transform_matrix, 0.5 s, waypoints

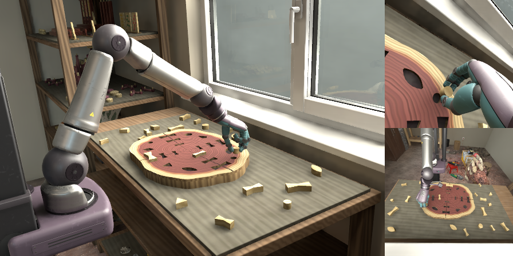R 639 41 84, -1 -4 -100, 97 -25 0, 16, tips 15 33 124, 21 65 125, 4 63 125, -10 41 66, -22 39 60. Base. Camera -94 -979 582, 46 83 -31, 86 -50 -6
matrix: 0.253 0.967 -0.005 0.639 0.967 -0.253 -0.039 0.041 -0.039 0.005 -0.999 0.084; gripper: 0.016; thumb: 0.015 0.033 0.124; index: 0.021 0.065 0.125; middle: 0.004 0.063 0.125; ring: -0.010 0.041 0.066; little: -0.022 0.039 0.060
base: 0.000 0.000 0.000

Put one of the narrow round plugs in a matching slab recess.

matrix: 0.253 0.967 -0.009 0.631 0.967 -0.253 -0.038 0.046 -0.039 0.001 -0.999 0.071; gripper: 0.001; thumb: 0.015 0.041 0.121; index: 0.021 0.061 0.124; middle: 0.004 0.059 0.123; ring: -0.010 0.041 0.067; little: -0.021 0.040 0.059
